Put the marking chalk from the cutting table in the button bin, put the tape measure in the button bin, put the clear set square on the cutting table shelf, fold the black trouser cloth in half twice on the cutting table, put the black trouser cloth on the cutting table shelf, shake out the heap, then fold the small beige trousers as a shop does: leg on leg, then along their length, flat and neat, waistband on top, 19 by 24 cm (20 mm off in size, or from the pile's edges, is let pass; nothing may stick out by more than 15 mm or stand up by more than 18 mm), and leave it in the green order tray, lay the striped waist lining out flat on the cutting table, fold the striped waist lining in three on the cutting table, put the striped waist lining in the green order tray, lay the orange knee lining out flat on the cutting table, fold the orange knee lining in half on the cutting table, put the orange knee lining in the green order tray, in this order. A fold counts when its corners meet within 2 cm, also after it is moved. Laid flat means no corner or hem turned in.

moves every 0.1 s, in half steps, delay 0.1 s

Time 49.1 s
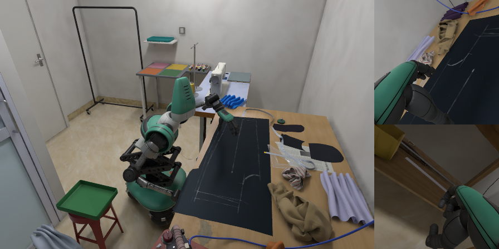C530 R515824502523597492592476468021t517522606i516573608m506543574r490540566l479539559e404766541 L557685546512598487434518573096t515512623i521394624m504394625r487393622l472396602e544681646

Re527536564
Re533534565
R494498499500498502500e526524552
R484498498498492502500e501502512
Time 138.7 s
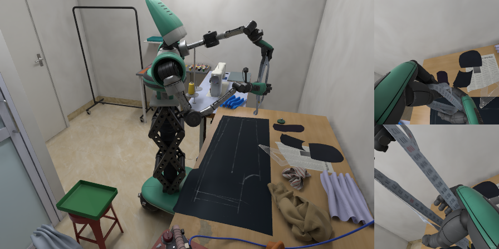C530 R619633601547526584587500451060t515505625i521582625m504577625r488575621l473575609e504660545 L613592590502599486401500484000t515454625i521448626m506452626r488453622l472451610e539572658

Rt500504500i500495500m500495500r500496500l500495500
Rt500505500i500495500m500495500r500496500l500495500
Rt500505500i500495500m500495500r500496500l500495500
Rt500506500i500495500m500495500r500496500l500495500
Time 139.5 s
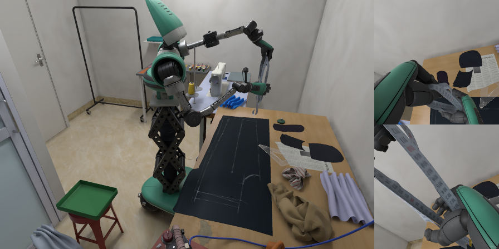C530 R619633601547526584587500451036t515516625i521570625m504565625r488566621l472562609e504660545 L613592590502599486401500484000t515454625i521448626m506452626r488453622l472451609e539572658

Rt500507500i500495500m500495500r500496500l500495500
Rt500507500i500495500m500495500r500496500l500495500
Rt500507500i500495500m500495500r500496500l500495500
Rt500507500i501495500m500495500r500496500l500495500
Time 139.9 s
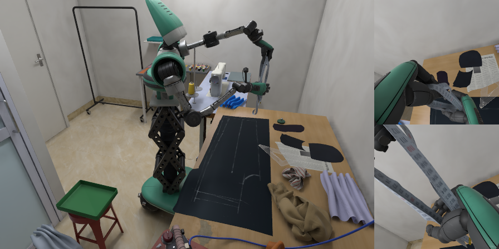C530 R619633601547526584587500451022t515525625i520564626m504559626r488561621l472556609e504660545 L613592590502599486401500484000t515454625i521448626m506452626r488453622l472451610e539572658

Rt500507500i501494500m500495500r500496500l500495500
Rt500507500i500494500m500495500r500496500l501496500
Rt500507500i500494500m500494500r500496500
Rt500507500i500494500m500494500r500496500
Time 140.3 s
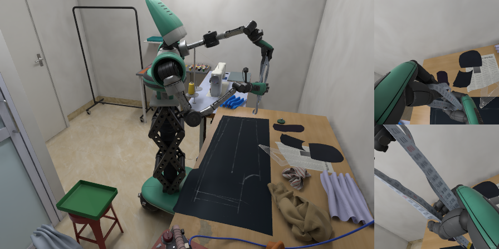C530 R619633601547526584587500451007t515533625i521557626m504553626r488556621l472550609e504660545 L613592590502599486401500484000t515454625i521448626m506452626r488453622l472451610e539572658

Rt500507499i500494499r500496500l500499500
Rt499507500i500494499r500496500
Rt499506500i500495499r500496500
Rt500507500r500496500
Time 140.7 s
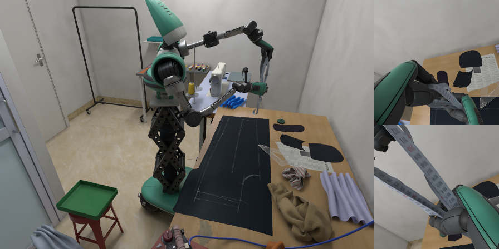C530 R619633601547526584587500451000t515540625i521551626m504548626r488551621l472549609e504660545 L613592590502599486401500484000t515454625i521448626m506452626r488453622l472451610e539572658

Rt500507498i499497499m500498499
Rt502516493i498491496m500495497
Rt503528488i498484493m501492495
Rt504533485i498481491m501491494
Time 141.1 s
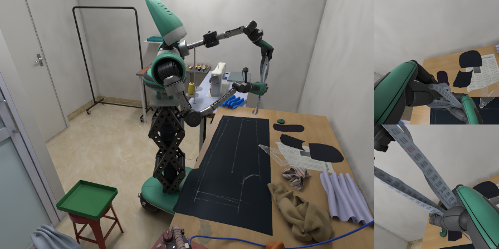C530 R619633601547526584587500451000t515542625i521551626m504548626r488547621l472549609e504660545 L613592590502599486401500484000t515454625i521448626m506452626r488453622l472451609e539572658

Rt504531486m501491495
hold
hold
hold
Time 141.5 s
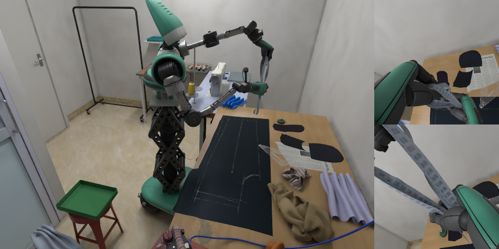C530 R619633601547526584587500451000t516544625i521552626m507548626r488547621l472549609e504660545 L613592590502599486401500484000t515454625i521448626m506452626r488453622l472451609e539572658

Rm497491495
hold
hold
hold
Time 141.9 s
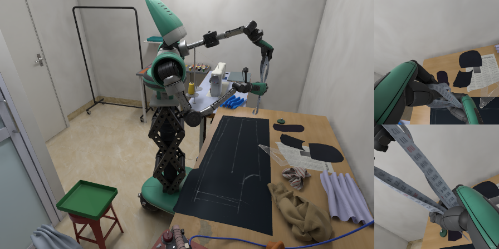C530 R619633601547526584587500451000t514546624i521552626m504547625r488547621l472549609e504660545 L613592590502599486401500484000t515454625i521448626m506452626r488453622l472451609e539572658

hold
hold
hold
hold
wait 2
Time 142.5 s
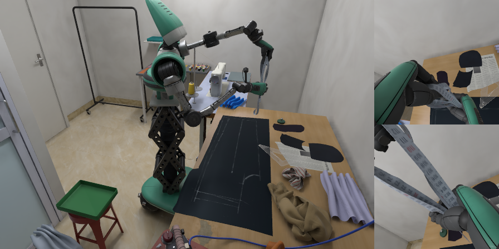C530 R619633601547526584587500451000t514547624i521552626m503546625r488547621l472549609e504660545 L613592590502599486401500484000t515454625i521448626m506452626r488453622l472451610e539572658

hold
hold
hold
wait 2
R498498496496500502500 L503496506498502500500
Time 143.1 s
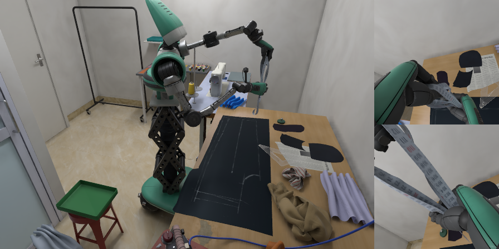C530 R619633601547526584587500451000t514547624i521552626m503546625r488547621l472549609e504660545 L613592590502599486401500484000t515454625i521448626m506452626r488453622l472451610e539572658

R495494492492500505500 L505492514e497492514
R493488489487500507500 L510488523496504500500e498490522
R490486485481500510500 L515484531492506499500
R490486485479500512500 L516486533492506499500
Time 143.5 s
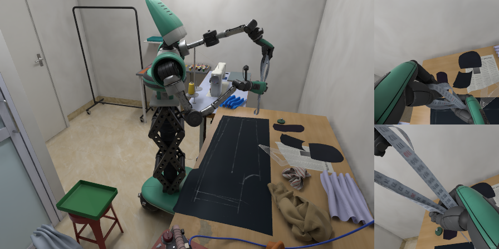C530 R618632599546534582587500451000t514547624i521552626m503546625r488547621l472549609e506659543 L615591593502599484401500487000t515454625i521448626m506452626r488453622l472451609e539571660

R492484485479500512500 L517492532492506501500
R492486483479500512500 L517496530492506501500
R490486483479500512500 L515498529492506501500
R490486485479500510500 L515502527492506499500
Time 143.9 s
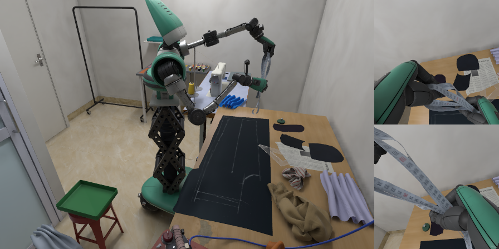C530 R616630595542550575587500451000t514547624i521552626m503546625r488547621l472549609e510655539 L619589600501597478400499491000t515454625i521448626m506452626r488453622l472451609e540572667

R490486485479500510500 L515508527492506499500
R492486485479500512500 L513512527492506501500
R492484485479500512500 L511512525494506501500
R492486485479498512500 L512516521494506499500
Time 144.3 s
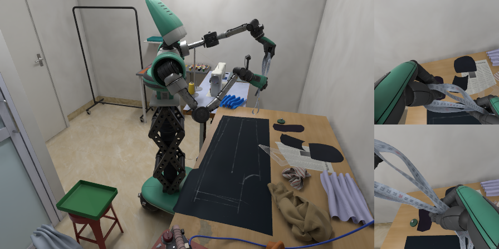C530 R614627591538564567587500450000t514547624i521552626m503546625r488547621l472549609e516651537 L622591605500596472400499496000t515454625i521448626m506452626r488453622l472451609e541575673

R492486483479498510500 L512520519492506499500
R492486483481500510500 L510522517492506501500
R490486485481500512500 L506526515492506501500
R491488487479500512500 L505528514492506501500
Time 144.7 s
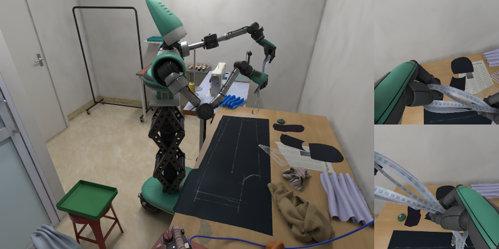C530 R612625587532576556587500451000t514547624i521552626m503546625r488547621l472549609e521645535 L624595608498594467400499501000t515454625i521448626m506452626r488453622l472451609e541580678

R492486485479500512500 L505530512492506501500
R492486485479500512500 L505530508492506499500
R492488485479500510500 L502532504492506499500
R490488485479500510500 L500536500492506501500e498522518
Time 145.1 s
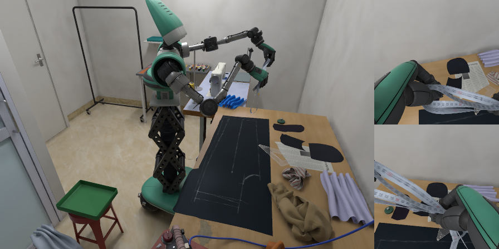C530 R610623584525585546587501451000t514547624i521552626m503546625r488547621l472549609e526639534 L625601610497593462400499505000t515454625i521448626m506452626r488453622l472451609e541585683

R490486483479500510500 L498538496492506501500e496524519
R490484481481500512500 L495544492492508499500e498528518
R488486479481500512500 L491552487490508499500
R488484477 L488550479490508501500
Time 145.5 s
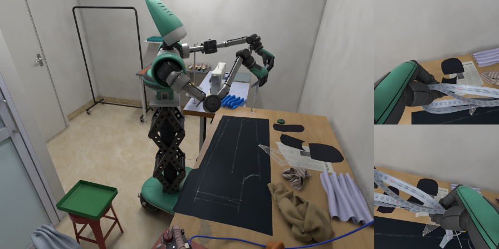C530 R608620579517594531587500451000t514547624i521552626m503546625r488547621l472549609e531633533 L625611609495590457401499511000t515454625i521448626m506452626r488453622l472451609e541591686

R490488479494500503500 L485548475490508501500
R490490483 L485536475492506501500
R493490487 L490526481494504501500
L495512490
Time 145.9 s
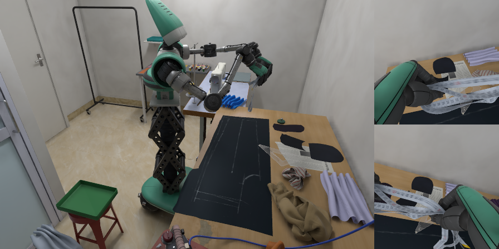C530 R606618575515595527587500451000t514547624i521552626m503546625r488547621l472549609e531631532 L622620604492587451401500515000t515454625i521448626m506452626r488453622l472451609e541597688

hold
R500500500
hold
hold
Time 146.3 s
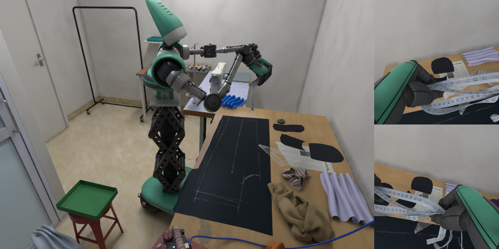C530 R605617574515595527587500451000t514547624i521552626m503546625r488547621l472549609e531631531 L622621603492586450401500516000t515454625i521448626m506452626r488453622l472451609e541599688

hold
hold
hold
Lm499509495
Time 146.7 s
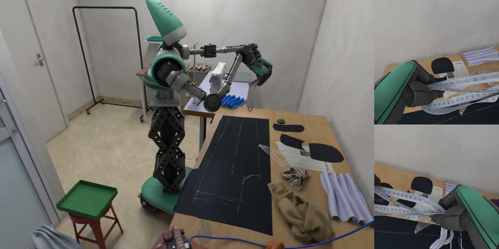C530 R605617574515595527587500451000t514547624i521552626m503546625r488547621l472549609e531631531 L622621603492586450401500516000t515454625i521448626m506452626r488453622l472451609e541599688

Lt502480491i498513495m499505497r499494501l499495501
Lt500505499i500492501m498487500r498479503l497482502
Lt500524501i500474500m499472501r499471501l499469501
Lt501531500i501470499m499468500r501474499l502469499
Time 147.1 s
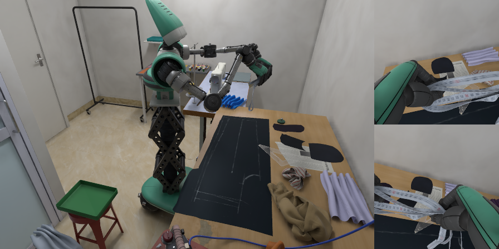C530 R605618574515595527587500451000t514547624i521552626m503546625r488547621l472549609e531631531 L622621603492586450401500516000t515456624i521446627m505447625r486441624l470441611e541599688

Lt500530500i500476498l504485499
Lm499489499r501490498l502492498
Lr500494499
hold
